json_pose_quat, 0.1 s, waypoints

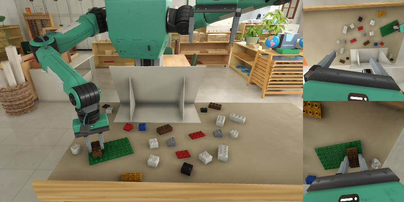R 654 8 777, -1 0 -100, 59 -81 -1, 30. L 480 368 1137, 0 0 -100, 0 -100 0, 110. Base. Camera 1081 336 1211, -86 -23 -45, -25 97 -1
{"right": {"position": [0.654, 0.008, 0.777], "rotation": [0.001, -0.951, -0.309, 0.005], "gripper": 0.030}, "left": {"position": [0.480, 0.368, 1.137], "rotation": [0.001, 1.000, 0.000, -0.001], "gripper": 0.110}, "base": [0.000, 0.000, 0.000]}

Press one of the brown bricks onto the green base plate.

{"right": {"position": [0.653, 0.010, 0.769], "rotation": [0.001, -0.950, -0.311, 0.005], "gripper": 0.017}, "left": {"position": [0.481, 0.369, 1.138], "rotation": [0.001, 1.000, 0.000, 0.000]}}
